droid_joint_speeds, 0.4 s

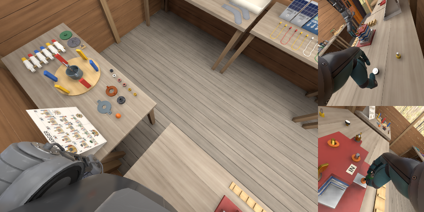R joints -6 85 -82 65 10 56 9, 65 -609 89, 0 1 -100, 30 95 1, 15, tips 15 31 124, 24 62 125, 6 60 125, -10 43 56. L joints -9 10 -116 99 -39 -69 49, -165 -141 147, 0 1 -100, -33 94 1, 18, tips 17 -24 107, 17 -70 108, 6 -43 74, -10 -40 66. Torso joints 671. Base. Camera 208 24 927, 30 15 -94, 44 -90 0

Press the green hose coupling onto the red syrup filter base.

[0.00, -0.07, 0.00, -0.08, 0.00, 0.02, -0.01, 0.99, 0.000, 0.000, 0.000, 0.000, 0.000, 0.000, 0.000, 0.000, 0.000, 0.000, 0.000, 0.000, 0.00, 0.00, 0.00, 0.00, 0.00, 0.00, 0.00, 0.81, 0.000, 0.000, 0.000, 0.000, 0.000, 0.000, 0.000, 0.000, 0.000, 0.000, 0.000, 0.000, 0.000, 0.000, 0.000, 0.000]
